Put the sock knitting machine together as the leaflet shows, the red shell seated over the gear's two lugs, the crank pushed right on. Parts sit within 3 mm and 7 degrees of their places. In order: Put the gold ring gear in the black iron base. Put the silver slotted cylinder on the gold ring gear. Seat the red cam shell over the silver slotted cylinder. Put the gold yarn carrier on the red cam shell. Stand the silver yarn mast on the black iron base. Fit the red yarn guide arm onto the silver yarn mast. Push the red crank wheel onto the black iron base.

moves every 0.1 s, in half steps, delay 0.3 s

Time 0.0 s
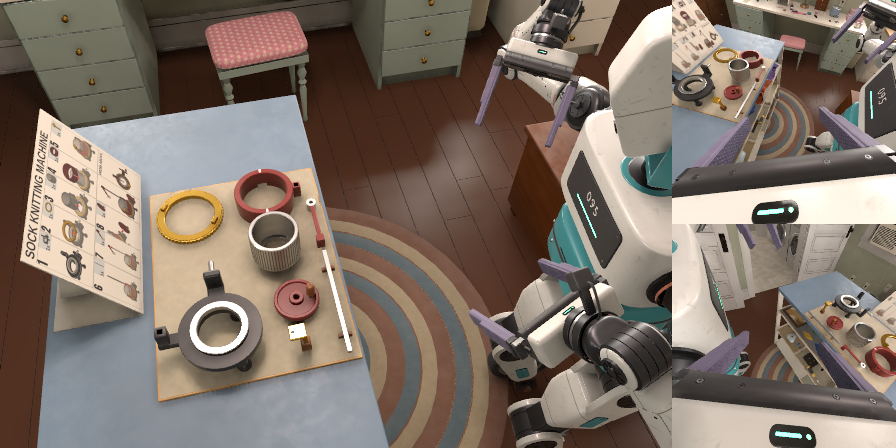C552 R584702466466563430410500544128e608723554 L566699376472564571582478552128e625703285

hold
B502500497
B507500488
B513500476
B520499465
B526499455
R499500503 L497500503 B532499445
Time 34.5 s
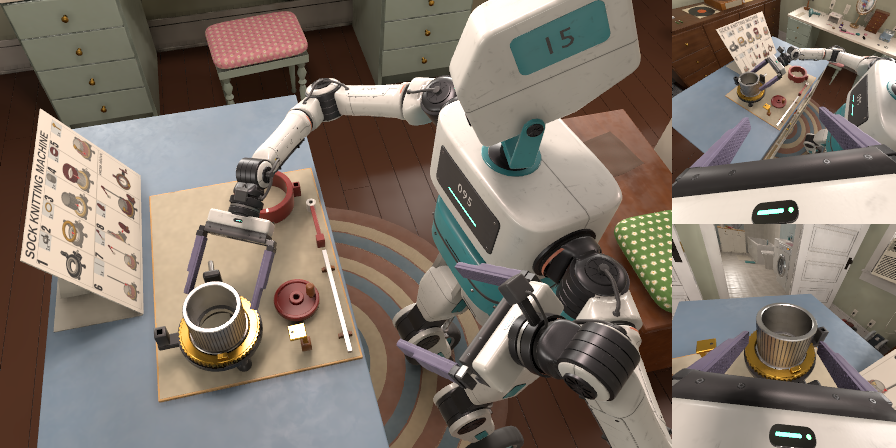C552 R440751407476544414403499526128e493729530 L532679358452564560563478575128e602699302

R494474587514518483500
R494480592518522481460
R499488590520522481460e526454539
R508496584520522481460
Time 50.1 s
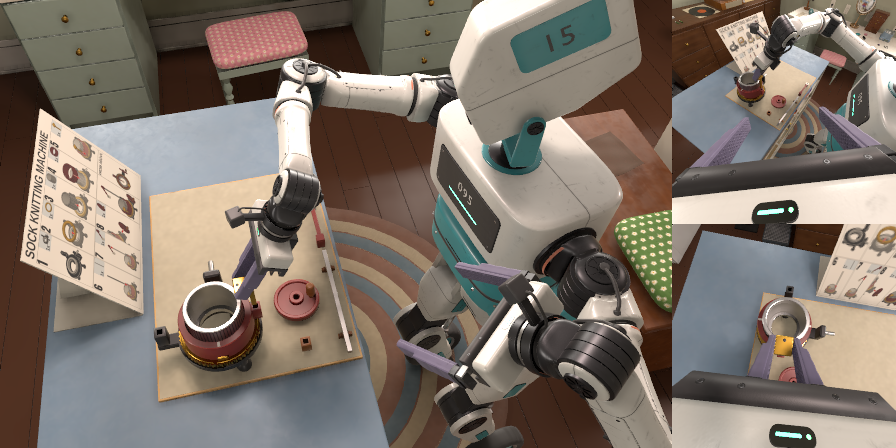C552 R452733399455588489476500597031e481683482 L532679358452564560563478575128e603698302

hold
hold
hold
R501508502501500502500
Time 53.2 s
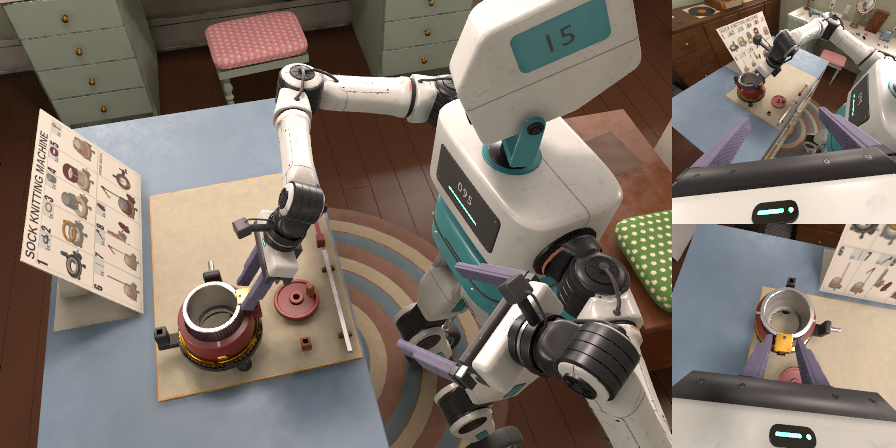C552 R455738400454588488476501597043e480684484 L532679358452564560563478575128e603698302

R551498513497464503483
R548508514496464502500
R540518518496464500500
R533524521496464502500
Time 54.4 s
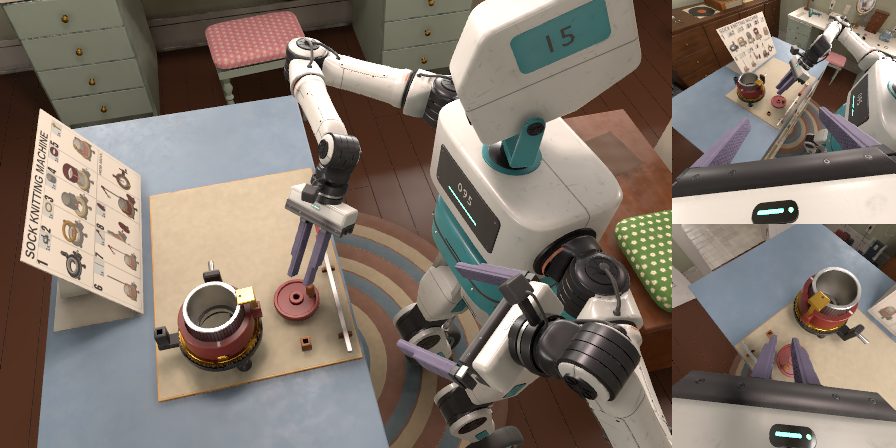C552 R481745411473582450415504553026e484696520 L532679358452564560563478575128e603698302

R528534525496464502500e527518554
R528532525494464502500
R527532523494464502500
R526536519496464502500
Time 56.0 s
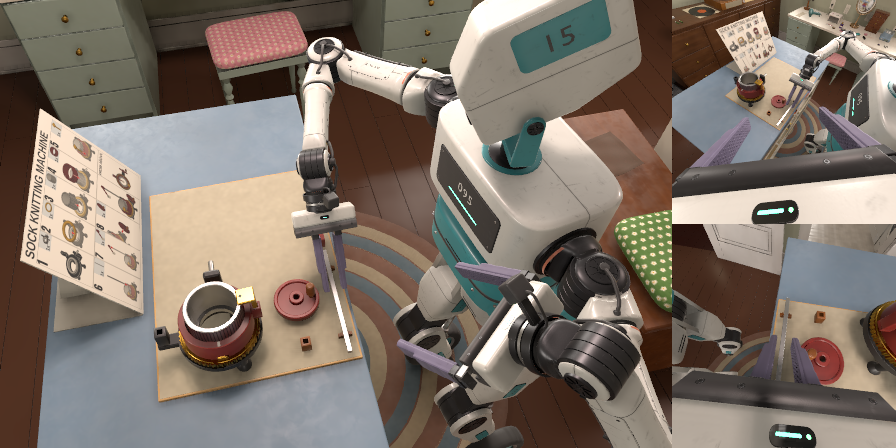C552 R496769420514577437402500478026e493710537 L532679358452564560563478575128e603698302

R508540468e481516467
R508534473e485514470
R505524481e490510476
R502512490
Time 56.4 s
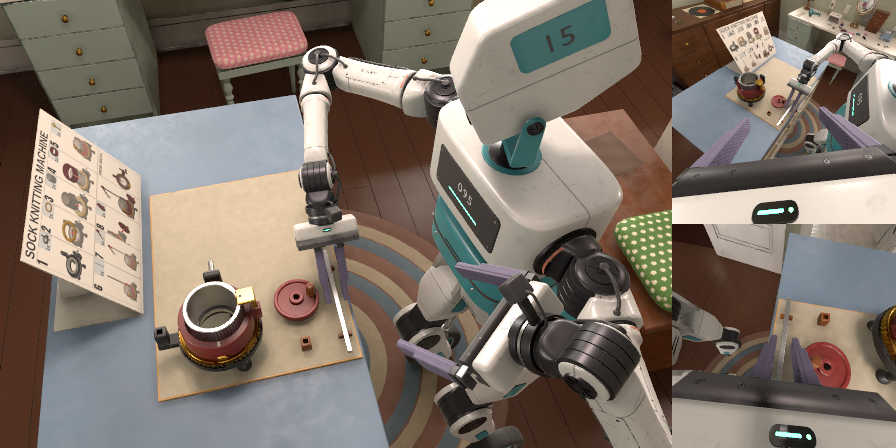C552 R498777414514577438403500477026e489714531 L532679358452564560563478575128e603698302

hold
R500500500
R500500500500500500474
hold
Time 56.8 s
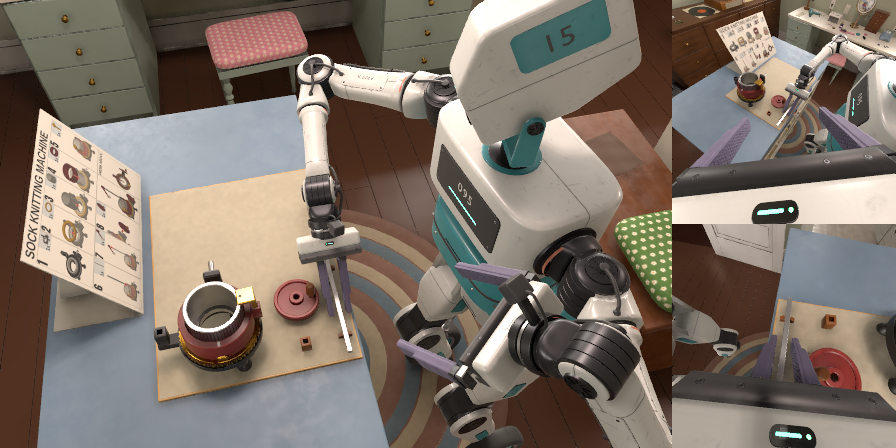C552 R499780412514577438403500478026e488715528 L532679358452564560563478575128e603698302

hold
hold
hold
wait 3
R497476499501498502500
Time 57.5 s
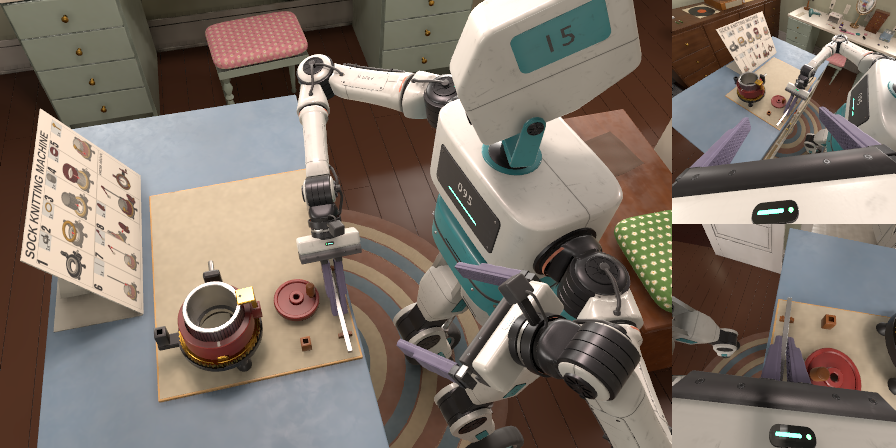C552 R499780412514577438403500478009e488715528 L532679358452564560563478575128e603698302

R493448494502496506500
R484426487508488514500
R474412481514482522500
R468404477517480525500
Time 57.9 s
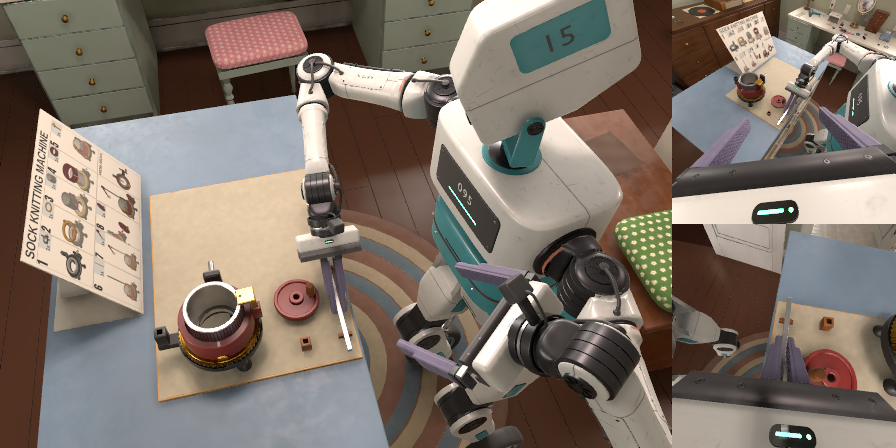C552 R498774411514578438403498476009e487713527 L532679358452564560563478575128e603698302

R466404477517478525500e478430438
R465406478516478526500e485430439
R460412478516480526500e491434439
R456420480516480526500e496440441
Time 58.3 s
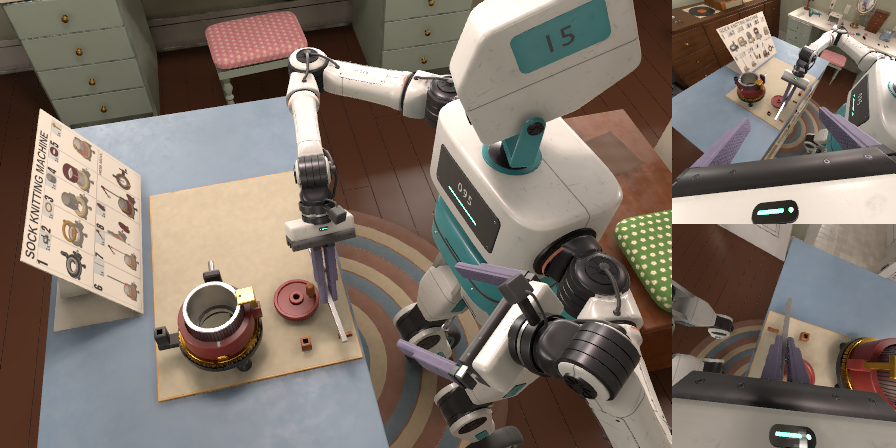C552 R491754407508586450409485461009e482699516 L532679358452564560563478575128e603698302

R453428481516478526500e501444441
R446434482516478526500
R443442483516480526500
R438452483514480529500
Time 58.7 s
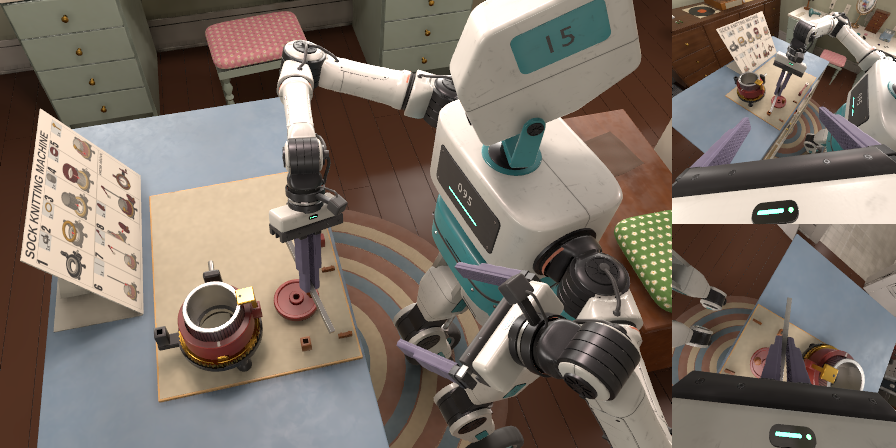C552 R482736402498592461421475444009e481686503 L532679358452564560563478575128e603698302

R433460485514480529500
R429468487516480528500
R425474489516478528500
R423478488516478526500
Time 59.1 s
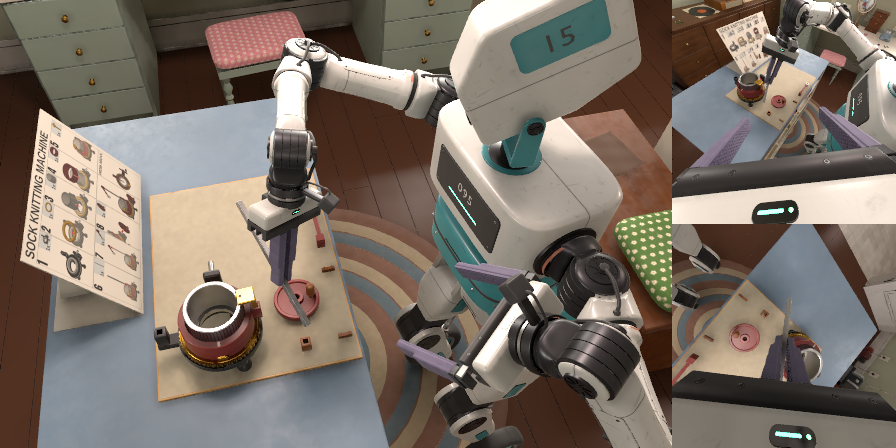C552 R466724399483595473439468427009e482678492 L532679358452564560563478575128e603698302

R421478488516480526500
R421480488514480529500
R423480488514478529500
R422478486516478528500
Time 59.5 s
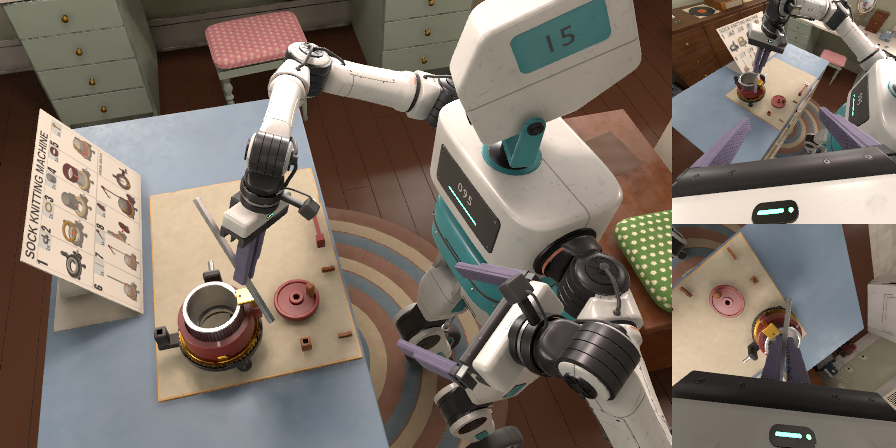C552 R449719396469593481459468415009e484674482 L532679358452564560563478575128e603698302

R420478486516478528500
R422480486514478529500
R423482488514480527500
R427490488514480527500
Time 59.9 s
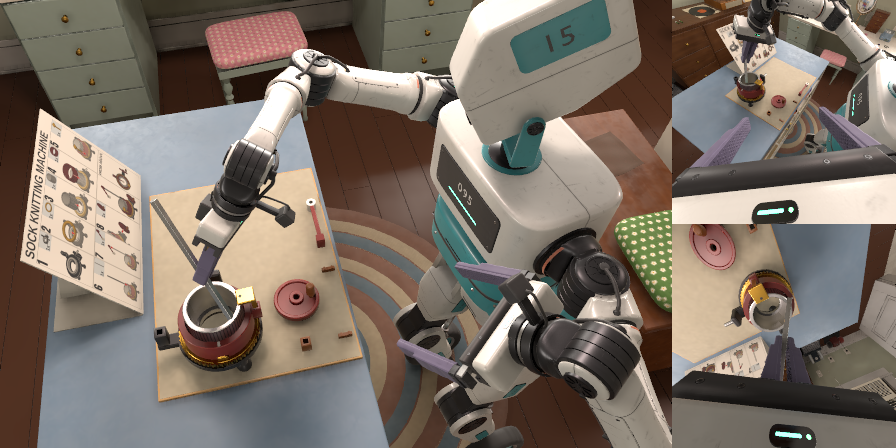C552 R434715394455588485478473406009e486673474 L532679358452564560563478575128e603698302

R434500487514478529500
R444518487514478529500
R454534489516478526500
R465552494516478526500
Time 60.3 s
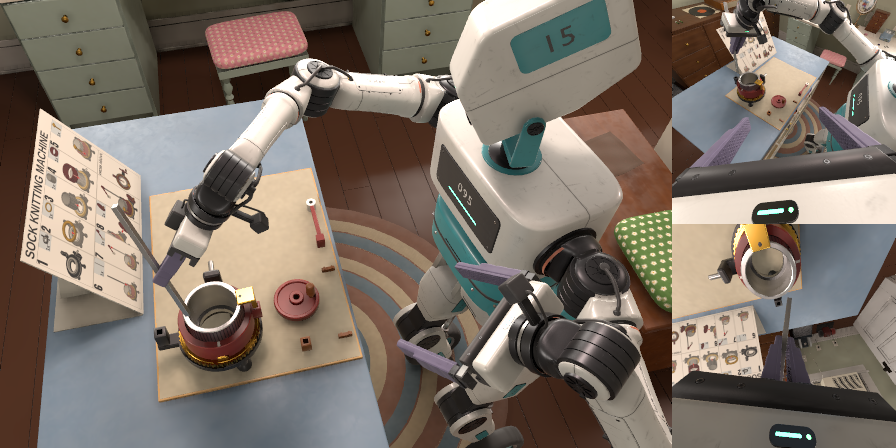C552 R418713391441579486498482402009e487674468 L532679358452564560563478575128e603698302

R476562495513480525500
R488560497511484519500
R495548498508488514500
R497528499505492507500
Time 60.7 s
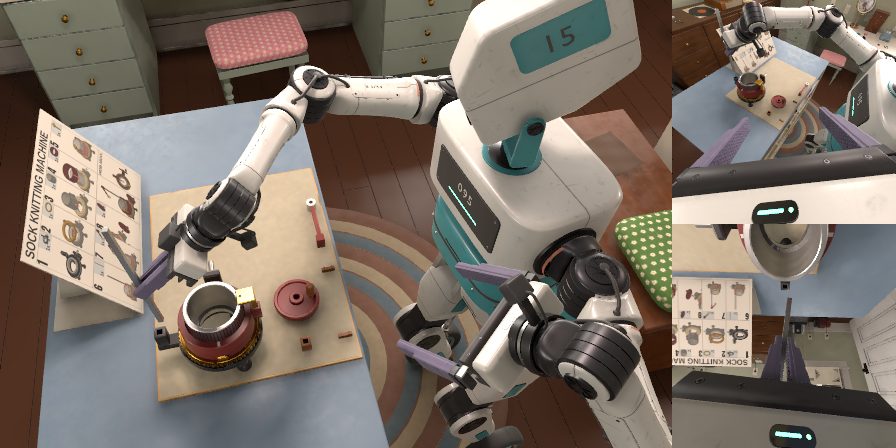C552 R410723390428568485516495401009e485679471 L532679358452564560563478575128e603698302

R500510500
R501500502500500500500
hold
hold
